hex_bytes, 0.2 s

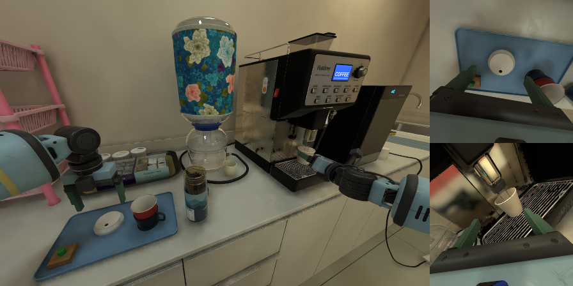R 416 293 537, 7 16 99, 92 37 -12, 96. L -351 338 343, 0 100 0, 96 0 28, 103. Base. Head -17 22. Camera 433, 0 38 93, 100 0 0

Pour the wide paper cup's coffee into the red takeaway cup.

7BE8C98998898224BC20E8008008008008008000FF800800800800800
